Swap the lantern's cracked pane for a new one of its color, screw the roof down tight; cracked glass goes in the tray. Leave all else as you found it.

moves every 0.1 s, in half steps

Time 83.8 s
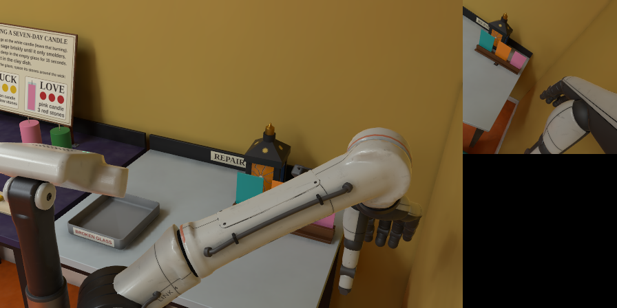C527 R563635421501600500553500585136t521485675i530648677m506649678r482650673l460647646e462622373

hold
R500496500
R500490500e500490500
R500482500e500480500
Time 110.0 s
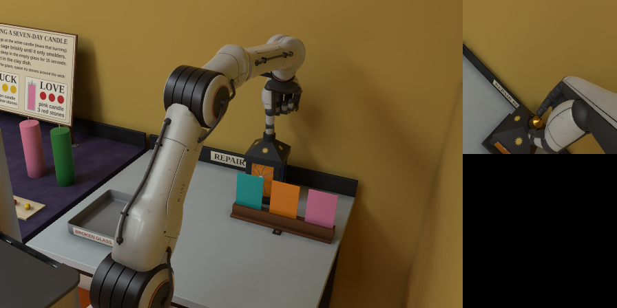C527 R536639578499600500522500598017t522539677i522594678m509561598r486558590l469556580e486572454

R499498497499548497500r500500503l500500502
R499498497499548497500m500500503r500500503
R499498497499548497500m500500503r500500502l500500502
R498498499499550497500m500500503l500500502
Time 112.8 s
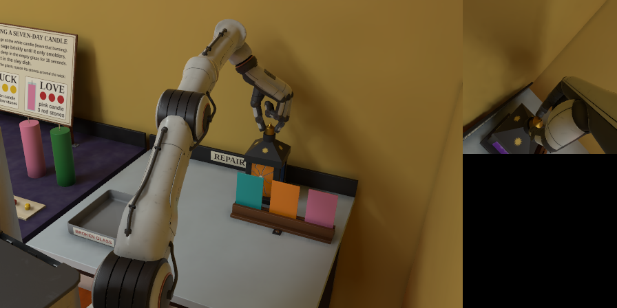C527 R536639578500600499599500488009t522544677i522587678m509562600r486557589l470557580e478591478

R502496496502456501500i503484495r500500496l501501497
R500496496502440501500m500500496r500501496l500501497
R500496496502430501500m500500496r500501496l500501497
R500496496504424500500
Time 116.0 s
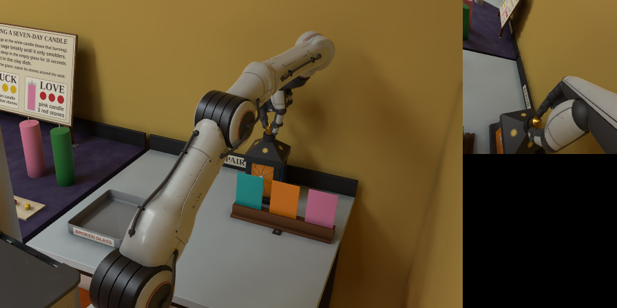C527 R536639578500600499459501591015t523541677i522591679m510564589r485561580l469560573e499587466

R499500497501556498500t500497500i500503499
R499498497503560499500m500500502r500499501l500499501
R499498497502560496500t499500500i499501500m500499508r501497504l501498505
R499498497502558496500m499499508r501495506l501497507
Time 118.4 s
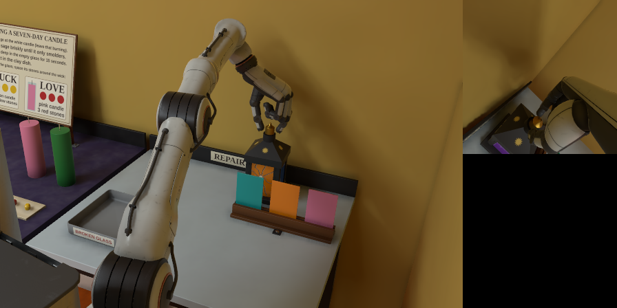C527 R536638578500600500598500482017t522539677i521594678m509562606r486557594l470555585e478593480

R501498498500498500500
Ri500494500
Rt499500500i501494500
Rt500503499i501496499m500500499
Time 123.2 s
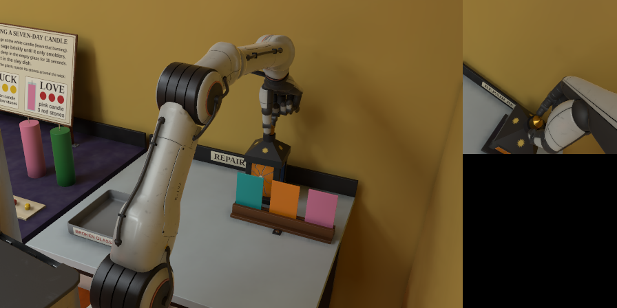C527 R536638578499600500535500594017t522539677i522594678m509562602r486558590l470555581e483570452

R501498498499548497500m500500503
R501498498499550497500m500500502l500500502
R499500497499554497500m500500502r500499502
R498500499499560497500r500499501l500501501
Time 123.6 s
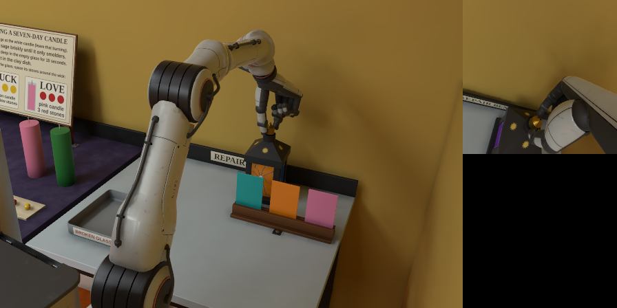C527 R536638578499600501568500573017t522539677i521594678m509562605r486558593l470555584e479569453

R498498499496572498500
R501498498496580498500
R501498498497578497500
R501500498496574498500
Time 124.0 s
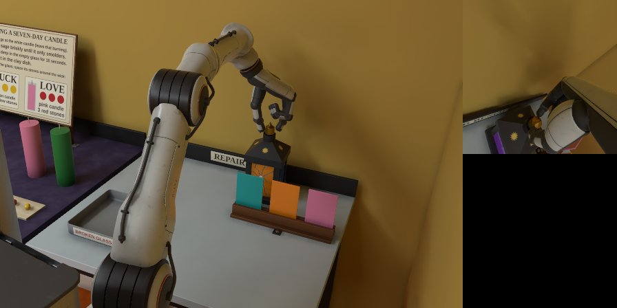C527 R536638578500600501598500518017t522539677i521594678m509562605r486557594l470556585e477576464

R498500499496562498500
R498500499496552498500
R499500497497540501500
R499502497497520501500
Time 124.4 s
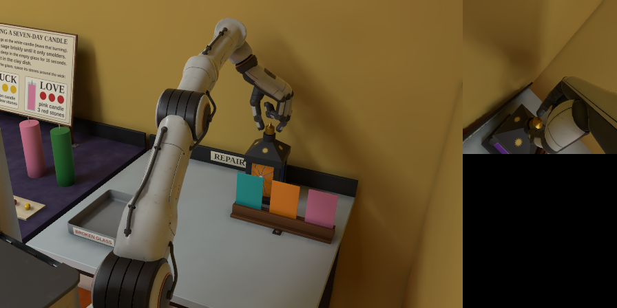C527 R536638578500600501599500484017t522539677i521594678m509562605r486557594l470556585e478591478

hold
hold
R500500496
Rt500506500i500495500
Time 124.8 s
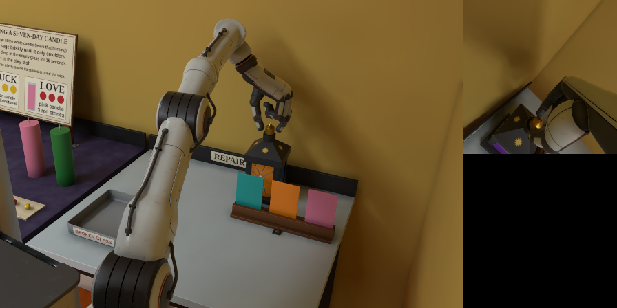C527 R536638578500600500598500482016t522540677i522594678m509562605r486557594l470556585e478593480

hold
Ri500494500
Rt499500500i500497500
R502498496500498500500t500506498i501494498m500500499r500500499l500500499
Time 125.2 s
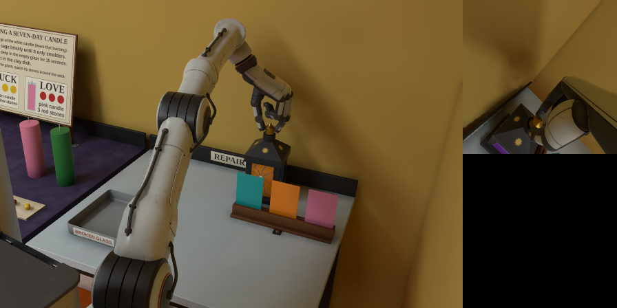C527 R536638578500600500598500483011t521543677i522589679m509562605r486557594l470556585e478593480

Rt501512497i502489497m500500496r500500496l501500496
R500498496500498500500t501516495i502485495m500499495l501501496
R500496496500496500500m500500495r500500496l501501496
R502496496500486500500t501516496m500500495r500500496l501501496
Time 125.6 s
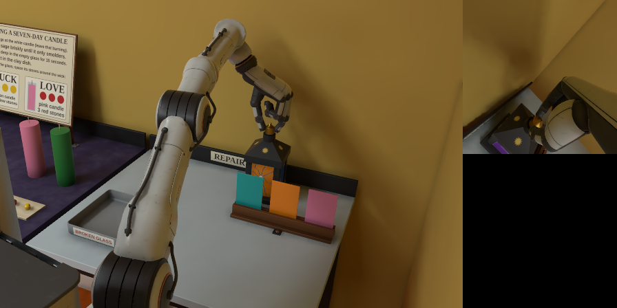C527 R536639578500600499599500486009t522545676i522588678m509562600r486557589l470556580e478592479

R502496496500466500500m500500496r500501496
R502496496502450501500m500500496r500501496l500501497
R501496494502438501500m500500496r500501496l500501497
R501496494504426502500
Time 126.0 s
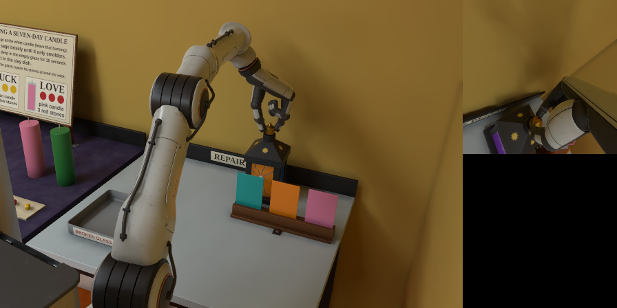C527 R536639578500600498596501527009t523545677i522588678m509562595r486558584l470558576e477579467

R502498496504420502500m500500496r500501496l500501497
R502496496504422500500t499515496i502485496m500500496
R502496496504430500500
R502496495504436502500m500501497r499502498l500501499
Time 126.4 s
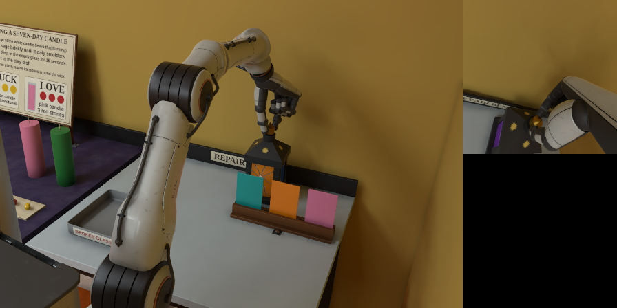C527 R536638578501600498567501574008t522545677i522589678m510562590r486559581l469559573e478570455

R502496495504444502500
R502496496504448502500
R502496496504452502500
R502496496504452502500
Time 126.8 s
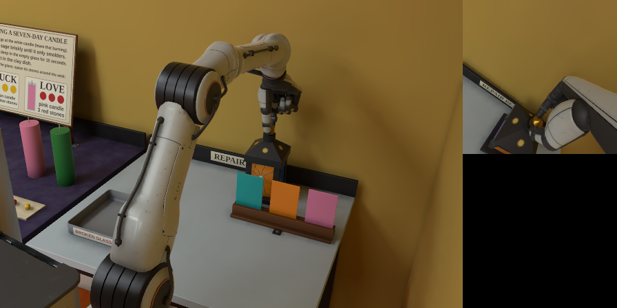C527 R536638578501600499534501594009t522546677i522589678m510563589r486560580l469560572e482570453

R502496496503450503500
R502496496503450503500
R502496496501448503500
R502496496501444503500
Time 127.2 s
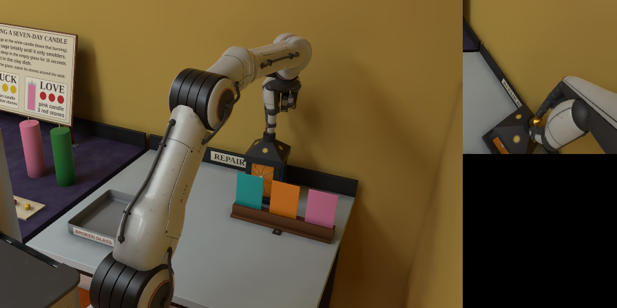C527 R536638578501600499495501600009t522546677i522589678m510563589r486560580l469560572e488573455

R501496498501438503500
R501496498501434503500
R501496498501442503500
R502496496501456503500
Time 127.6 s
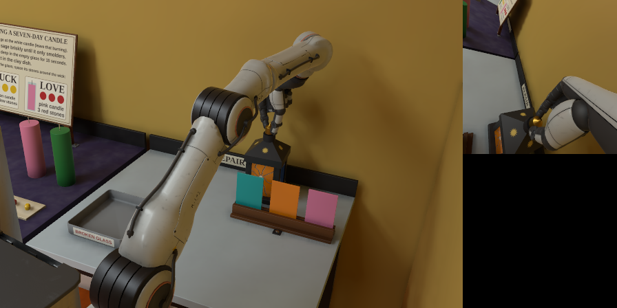C527 R536639578501600500452500588009t522545677i522589678m510563589r486560580l469560572e497585464

R501496498499462502500
R501496498499470502500
R500496496499484502500
hold
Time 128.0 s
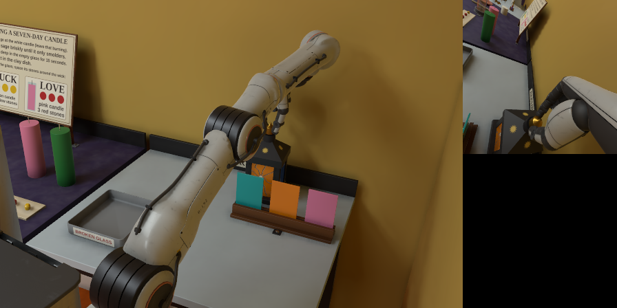C527 R536639578501600500438500578009t523545677i522588678m510563589r486560580l469560572e503597471

hold
hold
Rt500508498i502491498
R500496496500502500500t500501500i500499500
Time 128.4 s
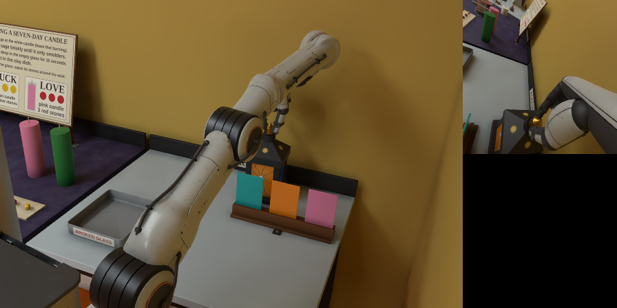C527 R536639578501600500438501578010t522545677i522589679m510563589r486560580l469560572e504598472

R500496496500506500500t500499500i500501500
R499496497500512500500t500498500i499501500
R499498497500528500500t500498500i500501500
R499498497502540501500t500497500i500502500
